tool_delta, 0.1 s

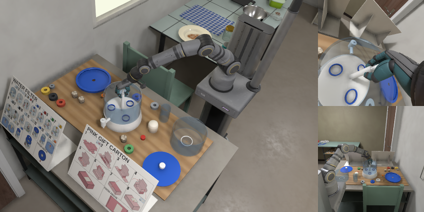R -67 1125 1038, 2 100 0, -99 2 -17, 10, tips 12 27 104, 20 50 105, 5 50 105. Base. Camera 1317, 9 75 66, 99 -11 0

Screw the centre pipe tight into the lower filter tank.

R499501500498500567490t502513495i498492497m500491496 B500500500
